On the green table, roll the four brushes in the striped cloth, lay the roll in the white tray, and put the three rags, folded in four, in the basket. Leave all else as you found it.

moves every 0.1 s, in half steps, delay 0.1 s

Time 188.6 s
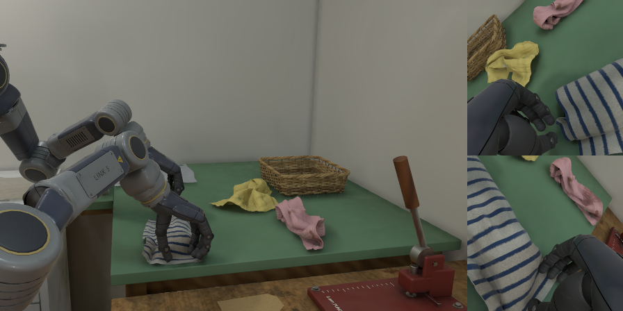C512 R476590448500600500584500554035t515521624i521572626m504572626r488573622l473575609e442551356 L457584507500600500404500472007t515463624i521441625m504442625r487443622l473444610e370569535

L460498480500518500500t500496500i500504500m500505500r500505500l500506499
L464498478500516500500t500495500i500504500m500505500r500505500
L480502474500512500500t500495500i500504500m500505500r500505500
L498508470500508502500t500495500i500504500m500505500r500504500l500501500
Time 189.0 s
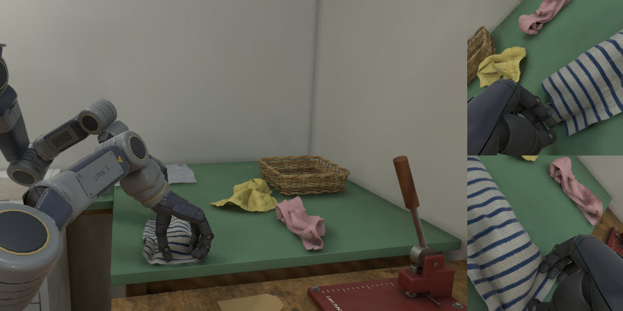C512 R476590448500600500584500554035t515522624i521572626m504572626r488573622l473575609e442551356 L451584503501600500401501483000t515459624i521445625m504447625r487449622l472450609e365570533

L506512466500506502500t500495500i500505500m500505500
L508512466500506500500t500497499i500504499m500500499r500497500l500498500
L506512466500506500500t500499499i499503499m500499499l500496500
L506510468500506500500
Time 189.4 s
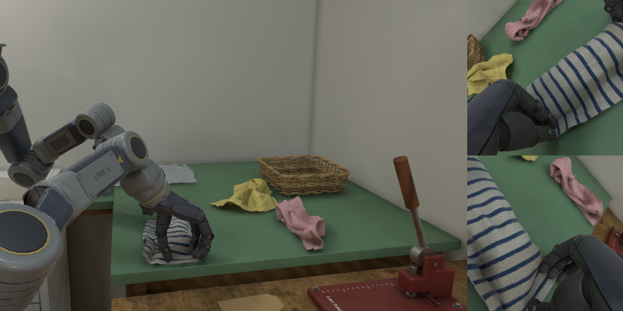C512 R477591448500600500584500554035t515521624i521572626m504572626r488573622l473575609e442551356 L451586496500600500401500489000t515458626i522448626m504451626r487452622l472451609e367571532

L504510480t501497498i499503499m500501499
L500510494t501496498
L498510500t501495498i500504499
L498510500
